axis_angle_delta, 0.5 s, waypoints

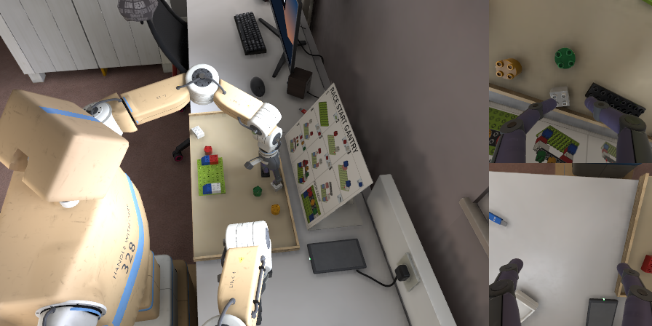R 390 -123 153, 0 0 -100, 0 100 0, 126, tips 0 -74 146, 0 74 147. L 507 288 70, 10 4 -99, -41 91 0, 38, tips 0 28 146, 0 -27 147. Base. Camera 333 -420 1110, 7 59 -80, 99 -12 -1

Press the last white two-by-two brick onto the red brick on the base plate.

right position: 0.0 0.0 0.0; rotation: 0.96 -0.26 0.07 0.1
left position: 2.4 -1.3 -1.5; rotation: 0.22 -0.36 0.91 4.6; gripper: 3.8; thumb: 0.0 0.0 0.0; index: 0.0 0.0 0.0
base: 0.0 0.0 0.0
